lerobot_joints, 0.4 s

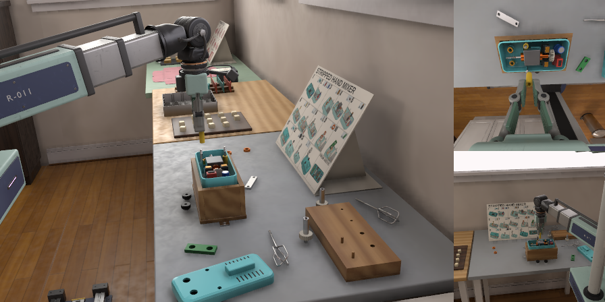R joints -31 98 72 70 0 -98 30, 563 303 215, 0 -1 -100, 1 -100 1, 12. Torso joints 686. Base. Camera 493 -791 562, 12 93 -36, 99 -14 -5
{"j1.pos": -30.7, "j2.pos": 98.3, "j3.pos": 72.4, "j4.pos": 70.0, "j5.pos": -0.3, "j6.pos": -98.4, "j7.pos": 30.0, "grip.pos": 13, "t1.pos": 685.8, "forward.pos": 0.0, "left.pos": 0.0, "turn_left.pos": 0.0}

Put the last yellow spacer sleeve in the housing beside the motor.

{"j1.pos": -31.3, "j2.pos": 96.8, "j3.pos": 71.1, "j4.pos": 68.7, "j5.pos": 0.0, "j6.pos": -96.9, "j7.pos": 30.7, "grip.pos": 8, "t1.pos": 685.8, "forward.pos": 0.0, "left.pos": 0.0, "turn_left.pos": 0.0}
